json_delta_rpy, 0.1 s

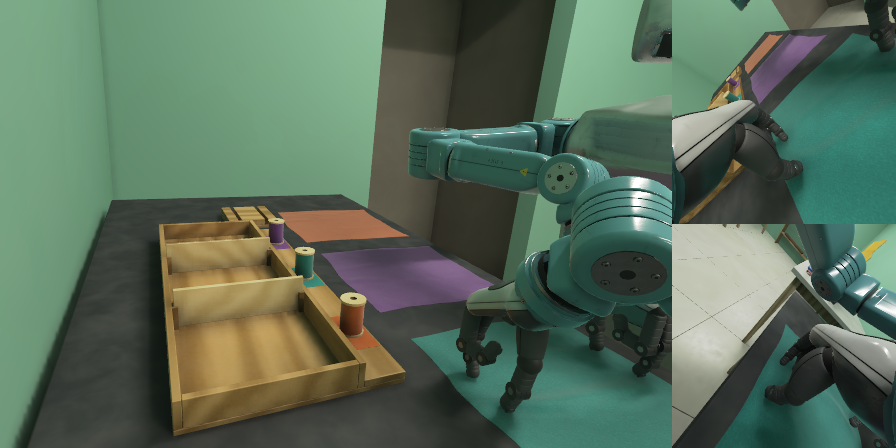R 392 124 815, 1 0 -100, 3 100 0, 24, tips 15 19 125, 15 74 126, 6 44 74. L 591 118 815, 0 0 -100, 3 100 0, 23, tips 15 -20 125, 15 -74 125, 6 -44 74. Base. Camera 907 396 1087, -39 -88 -28, -92 39 7

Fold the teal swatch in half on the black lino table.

{"right": {"grip": 0.07, "thumb": {"thumb_x": -0.1, "thumb_y": 1.3, "thumb_z": 0.1}, "index": {"index_x": -0.1, "index_y": -2.1, "index_z": 0.1}}, "left": {"grip": 0.05, "thumb": {"thumb_x": 0.0, "thumb_y": -1.6, "thumb_z": 0.1}, "index": {"index_x": -0.1, "index_y": 2.0, "index_z": 0.1}}}
